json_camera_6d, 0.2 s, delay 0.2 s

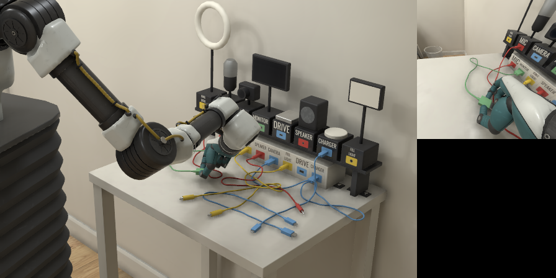R -17 92 1735, -42 84 36, -3 -41 91, 8, tips 21 30 108, 18 60 109, 6 45 62, -10 43 56, -22 42 51. Base. Camera 809, 1 -91 -41
{"arm": {"position": [-0.017, 0.092, 1.735], "rotation": [-0.909, -0.368, -0.195, -0.030, -0.408, 0.912], "gripper": 0.008, "thumb": [0.021, 0.030, 0.108], "index": [0.018, 0.060, 0.109], "middle": [0.006, 0.045, 0.062], "ring": [-0.010, 0.043, 0.056], "little": [-0.022, 0.042, 0.051]}, "base": [0.000, 0.000, 0.000]}

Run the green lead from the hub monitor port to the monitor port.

{"arm": {"position": [-0.025, 0.091, 1.738], "rotation": [-0.861, -0.253, -0.440, -0.327, -0.387, 0.862], "gripper": 0.000, "thumb": [0.020, 0.042, 0.101], "index": [0.021, 0.045, 0.101], "middle": [0.006, 0.045, 0.062], "ring": [-0.010, 0.043, 0.055], "little": [-0.021, 0.042, 0.051]}, "base": [0.000, 0.000, 0.000]}
